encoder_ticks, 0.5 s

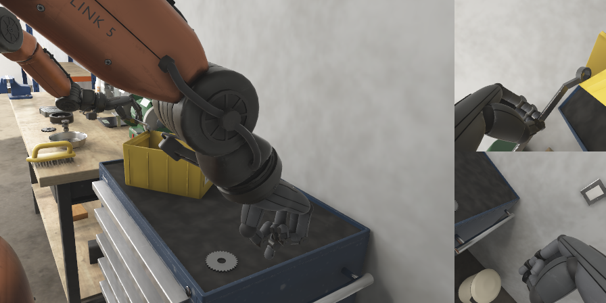R joints 1 2 -15 125 -21 13 -4, 432 -297 202, 0 0 -100, 100 2 0, 0, tips 17 37 67, 15 40 104, 5 37 62, -8 34 56. L joints 44 42 -7 79 -80 -50 45, 570 535 138, 62 -9 -78, -78 5 -62, 0, tips 14 -32 104, 18 -44 105, 4 -43 105, -10 -40 101. Torso joints 230. Camera 181 -563 455, 53 78 -34, 84 -54 6
2060,2074,1876,3466,1804,2197,1998,0,17,37,67,15,40,104,5,37,62,-8,34,56,2550,2523,1968,2942,1135,1478,2560,0,14,-32,104,18,-44,105,4,-43,105,-10,-40,101,230

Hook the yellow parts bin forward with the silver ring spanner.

2060,2074,1876,3466,1804,2197,1998,0,17,37,67,14,41,105,5,36,62,-8,34,55,2571,2582,1946,2802,1063,1436,2665,0,13,-57,92,16,-24,95,4,-37,102,-10,-37,99,230
